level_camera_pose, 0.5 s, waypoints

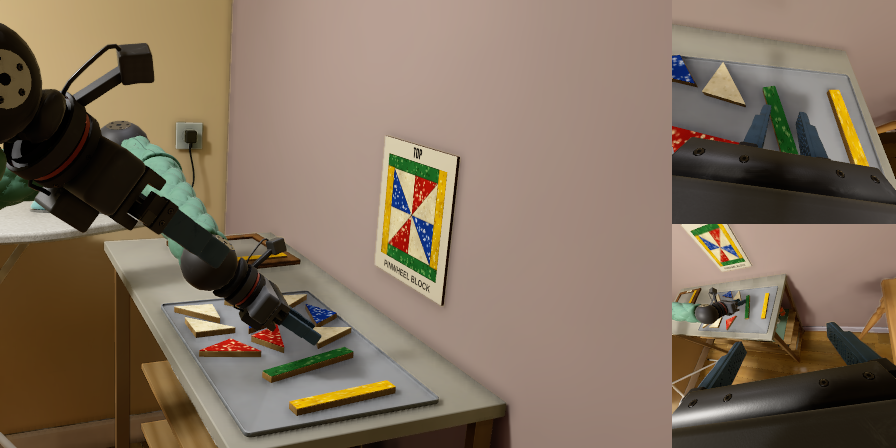R -131 168 624, 52 60 61, 69 12 -71, 110. L -12 474 1148, 78 59 22, 27 0 -96, 35. Base. Camera 540, 2 24 97, 100 -7 0
R467542406552560561569512429110 L497618537578559522527500404035 B500500500

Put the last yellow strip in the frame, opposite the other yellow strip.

R467542406553560561569512429110 L511622508570558541551500414035
